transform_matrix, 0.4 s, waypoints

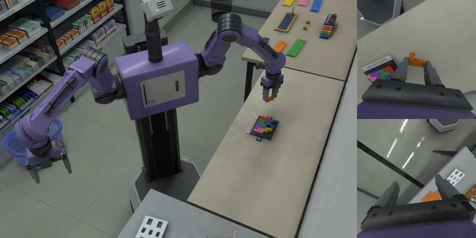R 472 -496 295, 0 0 -100, 0 100 0, 94. L 199 503 75, -1 1 -100, -12 99 1, 42. Base. Camera 1346 -318 1233, -70 21 -69, 34 94 -6
right matrix: -1.000 0.000 0.000 0.472 0.000 1.000 -0.001 -0.496 0.000 -0.001 -1.000 0.295; gripper: 0.094
left matrix: -0.992 -0.124 -0.005 0.199 -0.124 0.992 0.009 0.503 0.004 0.010 -1.000 0.075; gripper: 0.042
base: 0.000 0.000 0.000

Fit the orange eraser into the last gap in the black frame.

right matrix: -1.000 0.000 0.001 0.471 0.000 1.000 0.000 -0.496 -0.001 0.000 -1.000 0.295
left matrix: -0.832 -0.554 -0.003 0.301 -0.554 0.832 0.002 0.458 0.001 0.003 -1.000 0.068; gripper: 0.038
